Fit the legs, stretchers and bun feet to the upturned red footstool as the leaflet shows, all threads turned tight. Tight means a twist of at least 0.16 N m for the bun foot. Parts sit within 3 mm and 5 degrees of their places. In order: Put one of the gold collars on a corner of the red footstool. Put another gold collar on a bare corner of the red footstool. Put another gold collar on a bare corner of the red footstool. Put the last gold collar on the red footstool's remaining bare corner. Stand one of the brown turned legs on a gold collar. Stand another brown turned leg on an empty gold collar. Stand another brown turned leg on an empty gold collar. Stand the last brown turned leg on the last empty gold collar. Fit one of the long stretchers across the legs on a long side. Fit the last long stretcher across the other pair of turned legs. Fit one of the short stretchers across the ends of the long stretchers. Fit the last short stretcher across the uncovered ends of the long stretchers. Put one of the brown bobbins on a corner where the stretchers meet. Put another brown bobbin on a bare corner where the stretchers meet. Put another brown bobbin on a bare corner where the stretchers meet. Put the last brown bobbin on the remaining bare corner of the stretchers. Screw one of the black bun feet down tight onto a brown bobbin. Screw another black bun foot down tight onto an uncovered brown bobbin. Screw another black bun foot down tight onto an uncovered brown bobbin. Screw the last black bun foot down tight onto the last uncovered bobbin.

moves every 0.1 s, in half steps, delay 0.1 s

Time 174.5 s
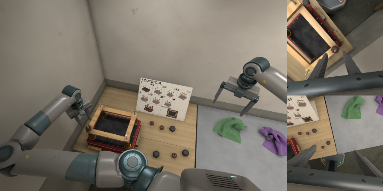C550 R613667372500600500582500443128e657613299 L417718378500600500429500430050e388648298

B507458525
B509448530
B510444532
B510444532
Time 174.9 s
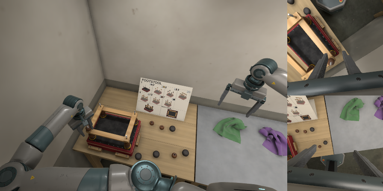C550 R622667369500600500586500449128e669613299 L426718359500600500434500425050e399648281

B509449529
B507459524
B505472517
B502487509
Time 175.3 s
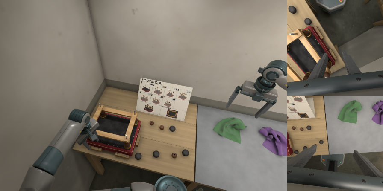C550 R631667367500600500590500457128e683613303 L436717342500600500441500419050e417648260

hold
hold
hold
hold
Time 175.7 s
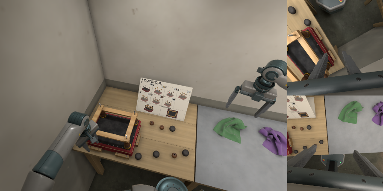C550 R629667367500600500591500457128e685613303 L435718341500600500442500419050e420648256

hold
hold
hold
hold
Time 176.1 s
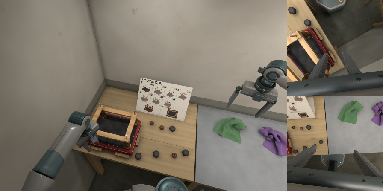C550 R631667367500600500590500457128e685613303 L436718340500600500441500419050e420648256

hold
hold
hold
hold
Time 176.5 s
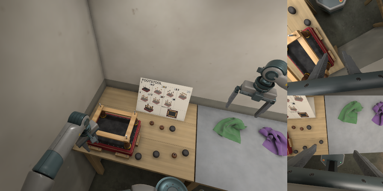C550 R630667367500600500590500457128e685613303 L435718340500600500442500419050e420648256

L516490498
L536488500499500498500
L571506505498500497500
L601530509496500495500e494510551
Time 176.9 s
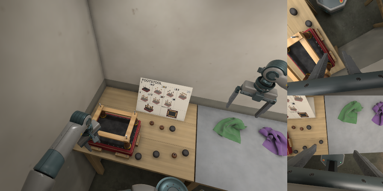C550 R630667367500600500590500457128e685613303 L439717341501600500442500419050e420647257

L621550511495500494500
L627558512495500494500
L627562509497500492500
L627564509497500492503e502516593
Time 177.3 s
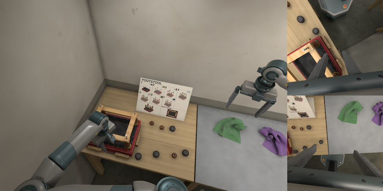C550 R630667367500600500590500457128e685613303 L459726343503600497442499419050e419649267

L627564509497500492500e506520600
L626564510497502492500
L626564510497502492500
R500498497 L627566509497500492500
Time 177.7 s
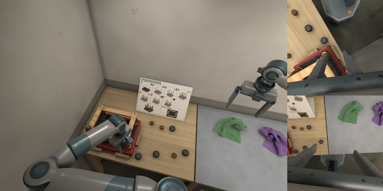C550 R630667367500600500590500457128e685613303 L480737345507600494441499419053e420651284

L626566510497500492500
L626564510497500492500
L626564510497500492500
L627564509497500492500
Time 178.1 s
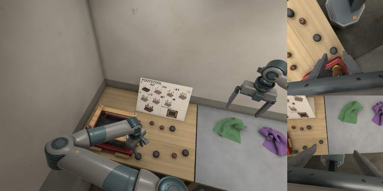C550 R630667367500600500590500457128e685613303 L502749347510599492441500419053e426654307

L627564509497500492500
L626566510497500492500
L626564510497500492500e591542621
L626564510e596542615
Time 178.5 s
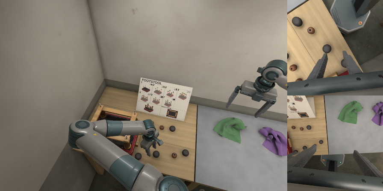C550 R630667367500600500590500457128e685613303 L523761349514598489441499419053e438661329

L624564511498502494500e605548606
L626566510497502492500e605554593
L626566510497500492500e611554585
L623562510497500492500e608556572
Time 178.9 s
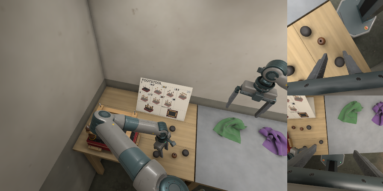C550 R630667367500600500590500457128e685613303 L545772352517598486440499420053e455669348

L606552508498500494500e592550555
L582542504e574542538
L550524501
hold
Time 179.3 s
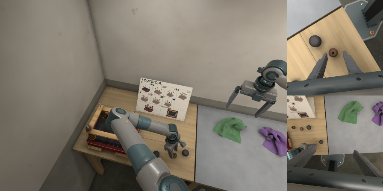C550 R630667367500600500590500457128e685613303 L562782353520597484440499420053e472677358

hold
hold
hold
L502498499
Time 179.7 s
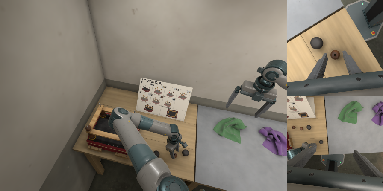C550 R630667367500600500590500457128e685612303 L564782353520597485440500420053e474679360

hold
hold
L500498500
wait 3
L502508496
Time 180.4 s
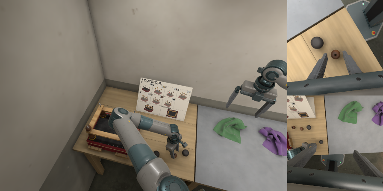C550 R630667367500600500590500457128e685613303 L564783354520597485440500420053e474679360

L502518496
L501530494499500498500
L500536497
L500536497
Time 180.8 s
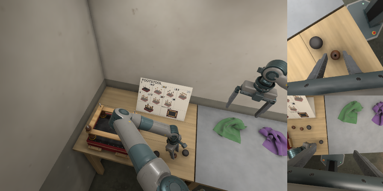C550 R630667367500600500590500457128e685613303 L564786353521597484441500420053e475680359

L500530497
L500518497
L502508496
hold
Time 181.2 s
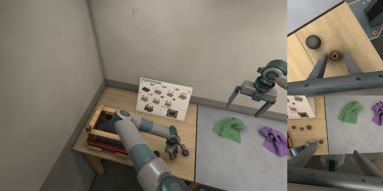C550 R630667367500600500590500457128e685613303 L564791353521596484440500420053e476683359

L500498497501500502460
L500498497501500502460
L502498499500500500460
hold
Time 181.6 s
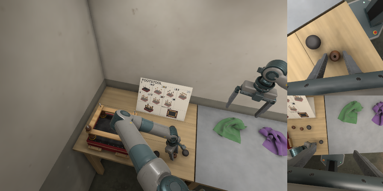C550 R630667367500600500590500457128e685613303 L564791353521597485440500420053e476684359

hold
hold
L500498497500500500461
hold
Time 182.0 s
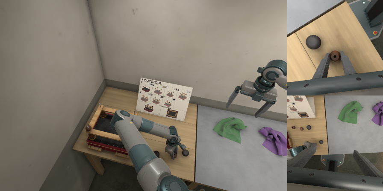C550 R630667367500600500590500457128e685613303 L564791353521596484440500420036e476684359

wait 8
L492478496
L482458497
L456434499
L432420501e431442471
